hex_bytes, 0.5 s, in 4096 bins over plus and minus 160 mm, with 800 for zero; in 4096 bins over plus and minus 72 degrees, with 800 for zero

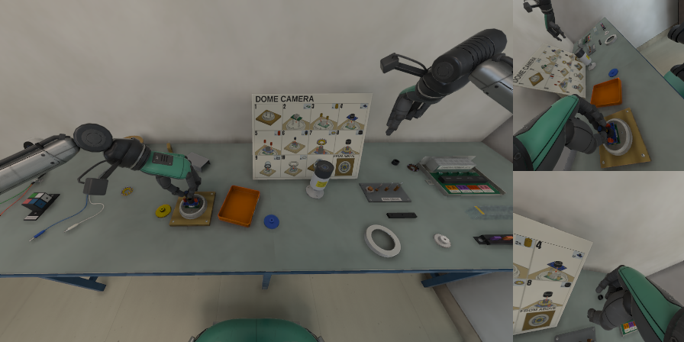R 387 275 430, 0 100 1, 49 -1 87, 20, tips 14 23 125, 15 70 126, 6 44 74, -10 41 66, -21 39 59. L -191 382 272, 1 100 2, -97 1 -24, 7, tips 14 -34 124, 23 -55 125, 6 -57 125, -10 -42 58, -21 -41 52. Base. Head 0 32. Camera 1178, 0 74 68, 100 0 0

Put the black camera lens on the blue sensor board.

800800800800800800CCB8008008008008008008008008008008008008008008007F07FD85480881A800FFF800800800800800800800800800800800800800800800800800800800800
